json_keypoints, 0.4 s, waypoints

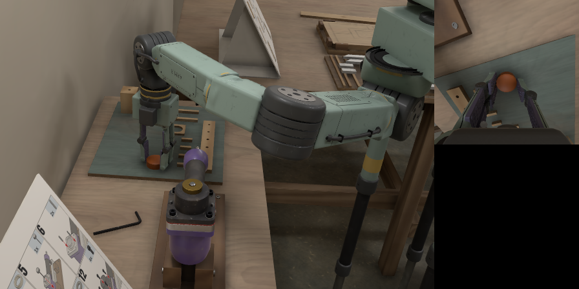R 657 -189 34, 0 0 -100, 77 -63 0, 38. Camera 898 758 666, -32 -79 -52, -94 34 6
{"arm": {"points": [656.6, -189.2, 153.6, 633.9, -170.9, 33.6, 679.2, -207.8, 33.6]}}

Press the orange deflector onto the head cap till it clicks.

{"arm": {"points": [656.2, -189.1, 170.3, 637.2, -173.3, 50.2, 676.1, -205.0, 50.4]}}
